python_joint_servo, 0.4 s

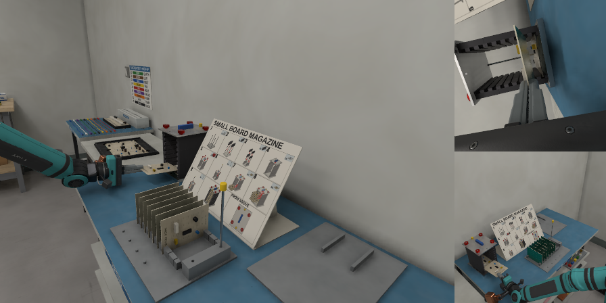R joints -14 2 130 45 -46 -123, 764 53 57, 95 -29 -9, -9 1 -100, 1. Base. Camera 268 -824 463, 72 61 -32, 66 -75 4
arm.servo_j([-0.236, 0.032, 2.270, 0.787, -0.798, -2.145])
arm.gripper.move(0.001)
base.move(0.000, 0.000, 0.000)

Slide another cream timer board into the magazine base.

arm.servo_j([-0.227, 0.051, 2.249, 0.777, -0.792, -2.140])
arm.gripper.move(0.000)
